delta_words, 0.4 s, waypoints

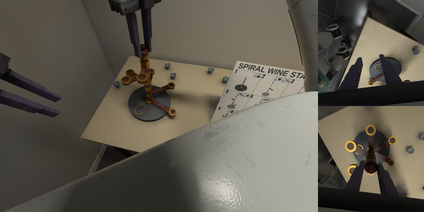R -54 223 369, 0 100 0, 68 0 73, 35. L -318 286 187, 28 96 11, -36 0 93, 47. Base. Head -23 57. Camera 544, 0 84 54, 100 0 0

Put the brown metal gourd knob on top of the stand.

R right 1 down 6 close 10 L right 0 B500500500
